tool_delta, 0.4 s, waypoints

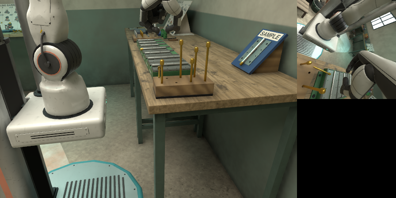R 50 113 773, 21 87 44, -93 4 36, 8, tips 24 46 154, 25 88 156, 8 62 103, -14 57 93, -31 57 83. Base. Camera 1118, -1 43 90, 100 2 0

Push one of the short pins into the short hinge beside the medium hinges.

R510519578488547473500t500500500i500500500m500500501r500500501l501499500 B500500500
